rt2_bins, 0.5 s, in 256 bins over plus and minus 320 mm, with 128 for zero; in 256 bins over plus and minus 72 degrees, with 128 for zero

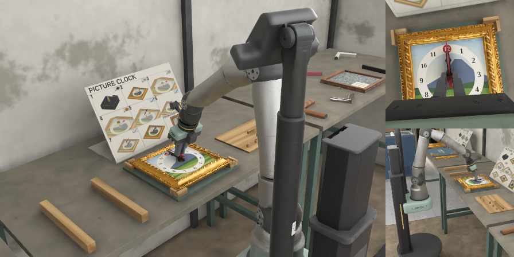R 518 -86 69, 37 -2 -93, -5 -100 1, 12. Base. Camera -457 782 764, 65 -63 -42, -70 -71 -3

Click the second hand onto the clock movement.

0 128 128 125 128 128 128 255 128 128 128
